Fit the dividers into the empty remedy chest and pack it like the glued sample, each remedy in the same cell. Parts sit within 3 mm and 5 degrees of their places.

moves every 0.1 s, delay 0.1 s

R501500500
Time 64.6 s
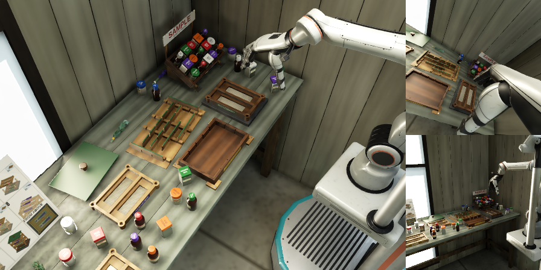C552 R551741509500600501427500568136t521485675i530648677m506649678r482650673l460647646e670683442

hold
Ri501500500m501500500r500485502l500497502
Ri503500500m502500500r501441491l502469509
Ri503500500m503500500r502416458l509424494
Rr503430425l510414454
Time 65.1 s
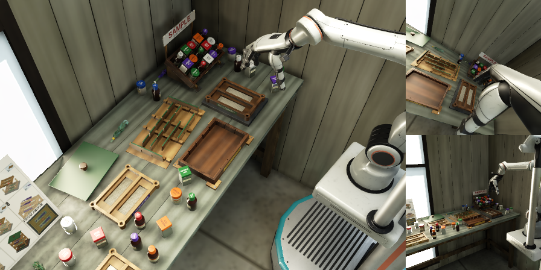C552 R551741509500600501427500568136t521485675i532648677m507649678r483607670l462626654e670683442

Rr502470440l506446436
Rr501494471l501487452
Ri501500500r501500495l499502479
Ri501498501r501500493l501502491
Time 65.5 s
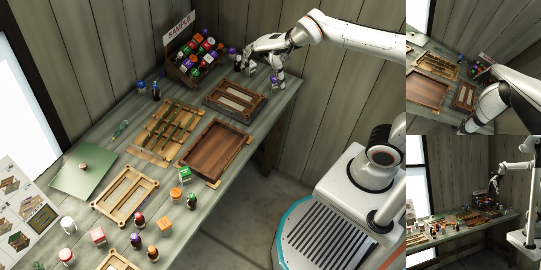C552 R551741509500600501427500568136t521484675i533648677m509649678r485557601l469555591e670683442

R497501501t500506501i500491501m500494500
R492504501500499500500t500511502i500486501m500488500l501500498
R481509502500498500500t500512501i500488500m500488500
R470514503500498501500t500513500i500490499m500488500
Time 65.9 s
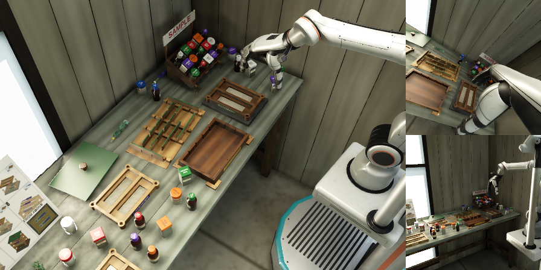C552 R548743509500600501426500567124t521493677i533636678m509640678r486557594l470556584e669682442

R461519503501497501500t500510500i500489500m500488500
R455522503501496502500t500511500i500488500m500488500
R453524503501496502500t500512500i500487500m500488500
R453523503501497502500t500510500i500488500m500488500
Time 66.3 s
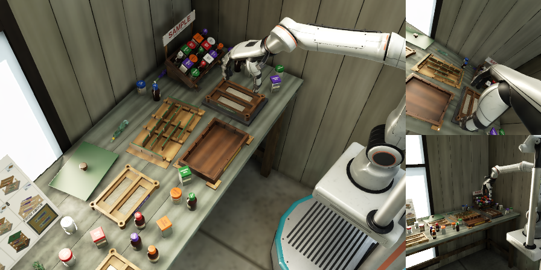C552 R530751511500600501423499563095t521507677i533622678m509625678r486557594l470555585e655681450

R453523504501497502500t500510500i500488500m500488500
R453523504501496503500t500510500i500488500m500488500
R453522503501496503500t500510500i500488500m500488500
R453522503501496503500t500510500i500488500m500488500
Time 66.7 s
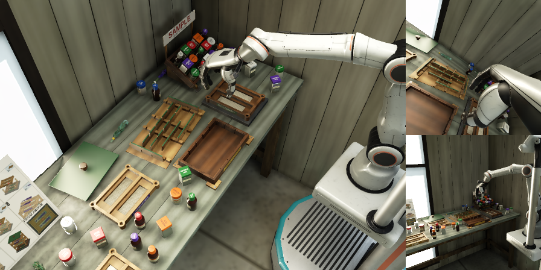C552 R509762512500600502419498559066t521520677i533606678m509609678r486557594l470555585e637683457

R453522503501496503500t500510500i500488500m500488500
R453522504501497503500t500510500i500488500m500488500
R452522504501497503500t500511500i500487500m500488500
R453522504501496503500t500511500i500494500m500488500
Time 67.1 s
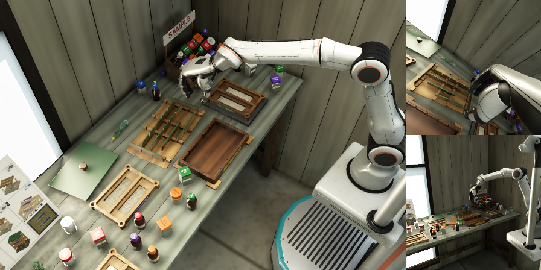C552 R487772514499600503416497554038t522532677i534590678m509594678r486557594l470555585e618690463

R454522503501496504500t500512500i500495500m500495500
R454522503501496504500t500512500m500496500
R453522504501496503500t500507498i499494499m500496499r500500498l500500499
R454522504500497503500t500502500i500499500m500498500r499500500l501500500
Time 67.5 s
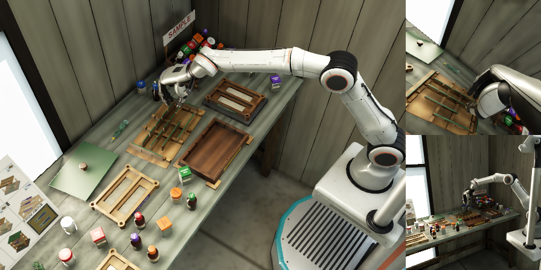C552 R466783515497600503413495549016t522547677i534584678m509585678r486557594l470555585e599702468

R461525503500497503500t500501500i500501500
R473528502501498503500r500500501l500500501
R485525502501499503500
R494518501
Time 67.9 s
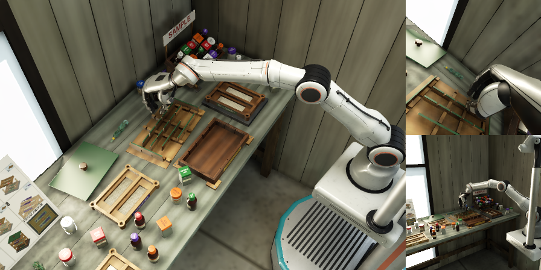C552 R451795516496600503411495546013t522549677i533583678m509584678r486557594l470555585e585718472

R499509500
hold
hold
hold
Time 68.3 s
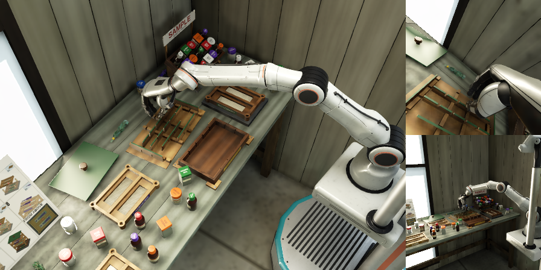C552 R450799517494600504411493545013t522549677i533583678m509584678r486557594l469555585e583720473

hold
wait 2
R502497501
hold
R502498500
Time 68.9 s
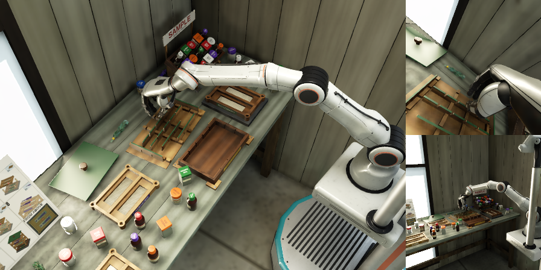C552 R450799517494600504411493545013t522549677i533583678m509584678r486557594l469555585e583720473

hold
hold
R501502500
R501507500
R502515499
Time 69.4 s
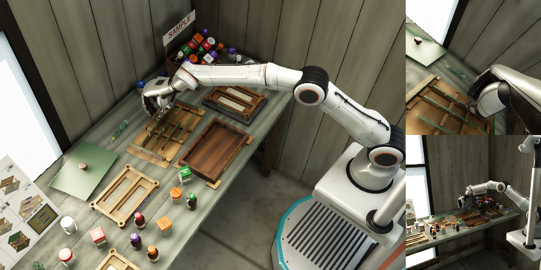C552 R450800517494600504411493545013t522549677i533583678m509584678r486557594l469555585e583720473

R502520499
R502520499
R501517500
R501512500
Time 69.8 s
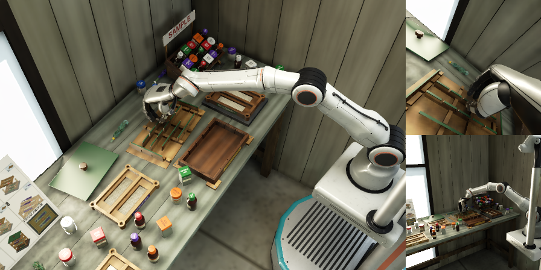C552 R450808516494600504411493545013t522549677i533583678m509584678r486557594l469555585e582722473

R502509500
R502504500
hold
R501498500
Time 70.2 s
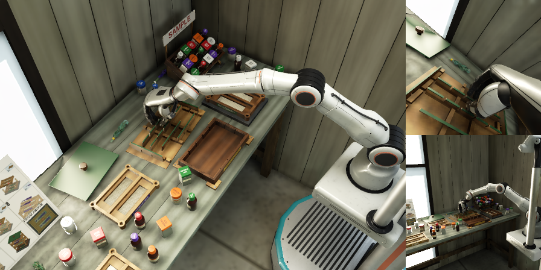C552 R450812516494600504411493545013t522549677i533583678m509584678r486557594l469555585e582723473

Rt500503500i500497500m500497500
Rt500505500i500495500m500495500
Rt500505500i500494500m500495500
Rt500505500i500494500m500494500
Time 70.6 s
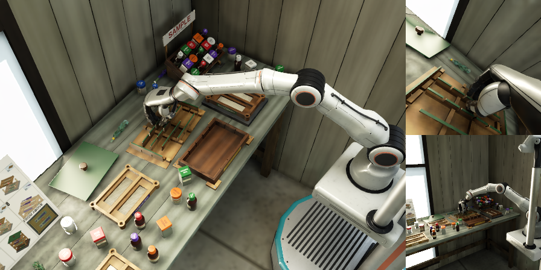C552 R450812516494600504411493545006t522552677i533580678m509580678r486557594l469555585e582723473

Rt500505500i500494500m500495500
Rt500501499i500499499m500499499
Rt501513495i499494497m500496497r500501497l501500498
Rt502525490i497490495m499490494r500500496l501501496
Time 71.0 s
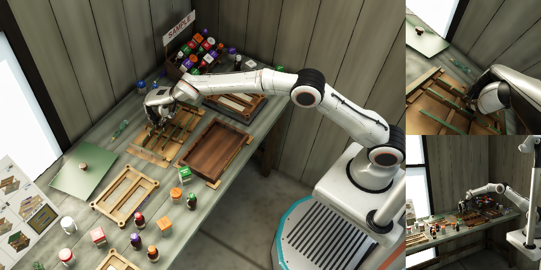C552 R450812516494600504411493545001t522554677i534576678m509577678r486557594l469555585e582723473

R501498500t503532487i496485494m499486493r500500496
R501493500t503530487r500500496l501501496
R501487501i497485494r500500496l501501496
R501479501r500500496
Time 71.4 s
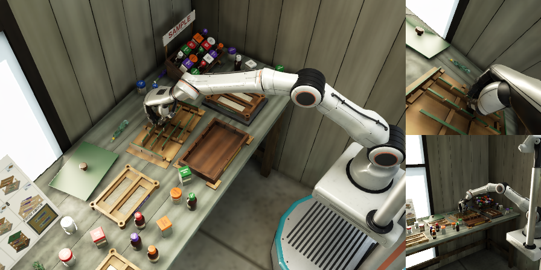C552 R450811516494600504411493545000t521557676i533576678m509576677r486557589l470557580e582723473

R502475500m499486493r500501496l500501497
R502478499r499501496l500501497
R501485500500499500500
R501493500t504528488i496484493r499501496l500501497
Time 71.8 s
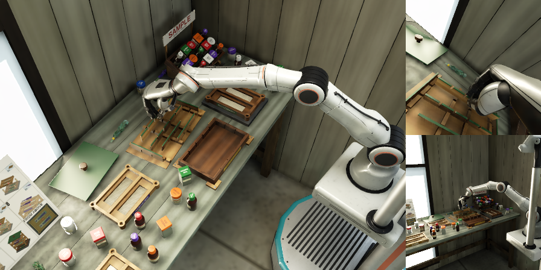C552 R450801516494600504411493545000t522558675i534576678m509577678r486558584l470558576e583720473

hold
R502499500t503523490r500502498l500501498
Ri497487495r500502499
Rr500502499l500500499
